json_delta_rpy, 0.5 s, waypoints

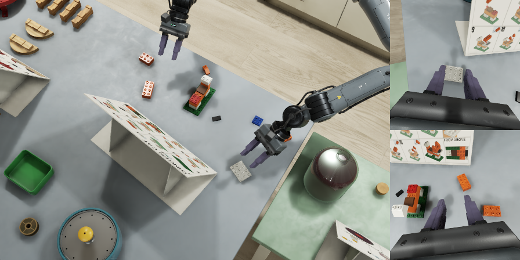R 433 -195 113, 70 12 -71, 16 -99 0, 42. L 614 250 78, 68 -33 -66, -43 -90 0, 42. Camera 1224 421 1484, -38 -24 -89, -54 84 0

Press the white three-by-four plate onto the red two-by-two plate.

{"right": {"position": {"x": -0.1, "y": 0.2, "z": 0.0}}, "left": {"position": {"x": -1.2, "y": 1.3, "z": -9.1}, "rotation": {"roll": 0.0, "pitch": 0.0, "yaw": 0.1}}}
